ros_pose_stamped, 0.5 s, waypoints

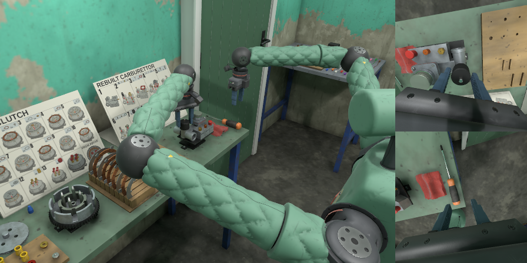R 732 -369 972, 0 0 -100, -2 -100 0, 46. L 807 -72 957, 0 0 -100, 37 93 0, 48. Base. Camera 49 835 1626, 52 -68 -52, -79 -61 2
right_pose: {position: {x: 0.7323, y: -0.3687, z: 0.9719}, orientation: {x: 1.000, y: -0.008, z: 0.000, w: 0.001}}
right_gripper: {position: 0.0458}
left_pose: {position: {x: 0.8067, y: -0.0725, z: 0.9567}, orientation: {x: -0.188, y: -0.982, z: 0.000, w: 0.001}}
left_gripper: {position: 0.0478}
base: {forward: 0.0000, left: 0.0000, turn_left: 0.000}

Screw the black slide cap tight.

right_pose: {position: {x: 0.7324, y: -0.3686, z: 0.9719}, orientation: {x: 1.000, y: -0.008, z: 0.002, w: 0.001}}
left_pose: {position: {x: 0.8067, y: -0.0722, z: 0.9570}, orientation: {x: 0.359, y: -0.933, z: 0.000, w: 0.001}}
base: {forward: 0.0000, left: 0.0000, turn_left: -0.001}
